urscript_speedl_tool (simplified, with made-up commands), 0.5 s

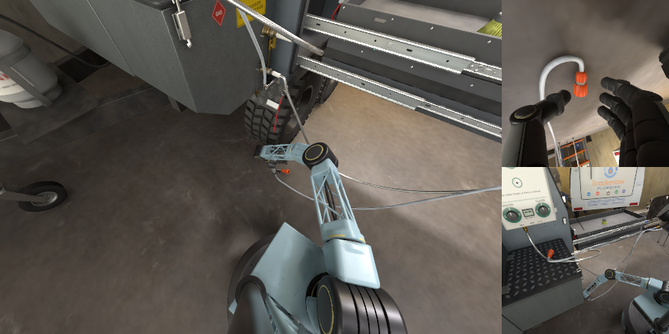R 234 1122 672, 61 79 8, 32 -34 89, 51, tips 0 -39 176, 30 35 179, 0 36 178, -30 36 178. Base. Camera 1213, 0 86 51, 100 0 0

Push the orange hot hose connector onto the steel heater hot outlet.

speedl(in_tool([0.016, -0.011, 0.101, 0.08, 0.13, -0.01]), a=5)
rq_move(168)
set_thumb([0.000, 0.000, 0.000])
set_index([0.000, 0.000, 0.000])
set_middle([0.000, 0.000, 0.000])
set_ring([0.000, 0.000, 0.000])
set_base([0.000, 0.000, 0.000])
